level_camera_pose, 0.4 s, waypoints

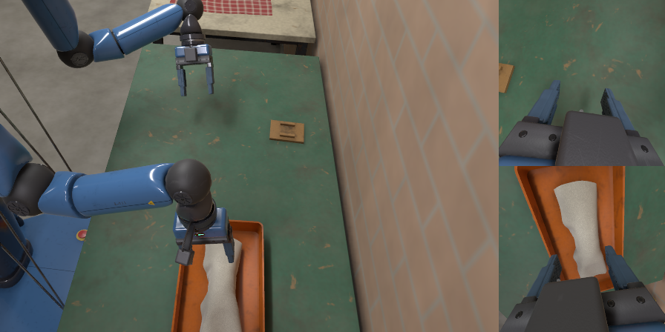R -12 803 486, 18 98 -2, 98 -18 -1, 72. L -78 823 1024, 14 77 -62, -98 21 4, 68. Camera 1708, 6 74 67, 100 -8 0
R497701372518598498598482499072 L480706506514577438402521504068

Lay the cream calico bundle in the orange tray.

done
